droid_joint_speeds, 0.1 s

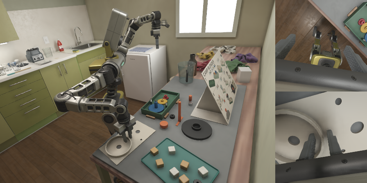R joints 94 123 -103 125 -97 83 -139, 192 -491 971, 0 0 -100, 62 78 0, 27. L joints 151 30 -118 90 -40 99 -129, 376 145 1311, 0 0 -100, 0 -100 0, 110. Torso joints 478. Base. Camera 383 -1108 1589, -15 87 -47, 99 10 -12

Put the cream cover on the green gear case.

[0.00, 0.00, 0.00, 0.00, 0.00, 0.00, 0.00, 1.00, 0.00, 0.00, 0.00, 0.00, 0.00, 0.00, 0.00, 0.00, 0.000, 0.000, 0.000, 0.00]
